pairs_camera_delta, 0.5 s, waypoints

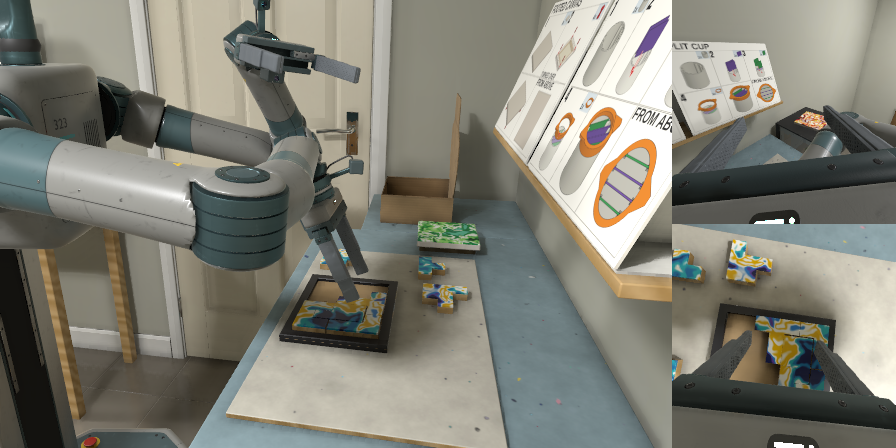R 37 104 920, 40 89 22, -19 32 -93, 105. L -30 -237 764, 55 40 -73, -82 6 -57, 128. Base. Camera 492, 0 -94 -34

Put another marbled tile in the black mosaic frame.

R: position x=+140 y=-13 z=+38 rotation rx=+0.1 ry=-0.7 rz=-0.1 grip=+5 | L: position x=-1 y=+0 z=-1 rotation rx=+0.0 ry=+0.1 rz=-0.1 | base forward=+0 left=+0 turn_left=+0.0
